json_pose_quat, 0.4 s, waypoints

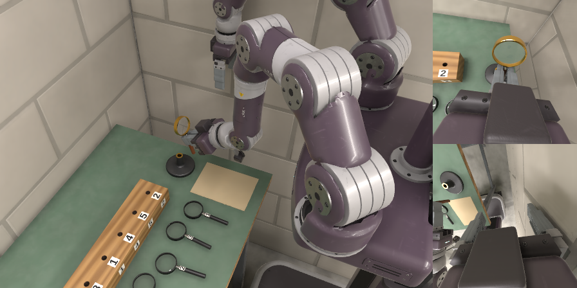R 446 -282 1039, 0 0 -100, 0 -100 0, 94. L 471 -67 962, 80 -20 -57, -19 -98 7, 10. Camera 107 593 1742, 27 -63 -73, -92 -39 0
{"right": {"position": [0.446, -0.282, 1.039], "rotation": [0.001, -1.000, 0.000, 0.001], "gripper": 0.094}, "left": {"position": [0.471, -0.067, 0.962], "rotation": [0.076, 0.884, -0.070, 0.456], "gripper": 0.010}}

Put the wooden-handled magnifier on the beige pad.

{"right": {"position": [0.446, -0.283, 1.039], "rotation": [0.000, -1.000, 0.000, 0.001]}, "left": {"position": [0.427, -0.064, 0.946], "rotation": [0.114, 0.963, -0.096, 0.223], "gripper": 0.000}}
